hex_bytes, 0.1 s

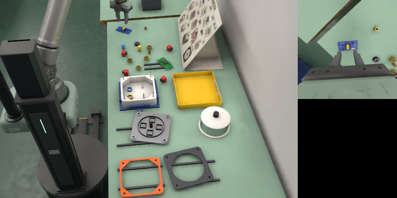R -171 1045 1535, -1 100 -1, 89 1 -46, 38. Base. Camera 1912, -2 74 68, 100 3 0

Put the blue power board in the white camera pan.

7FF806803800800800A89800800800
